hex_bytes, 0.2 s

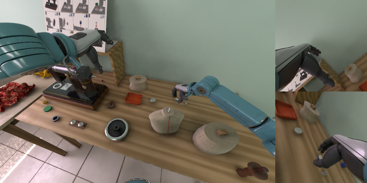R 247 477 403, -1 100 0, -26 0 97, 35, tips 15 21 125, 23 72 125, 6 71 125. L -121 171 350, 18 81 56, -25 59 -77, 96, tips 15 12 123, 21 -106 124, 4 -106 125. Base. Head 0 46. Camera 538, 0 72 70, 100 0 0

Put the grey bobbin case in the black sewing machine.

76C88F7F77EF7E59AEA28800800800800800800800800800800800800800800800000800800800800800800800800800800800800800800
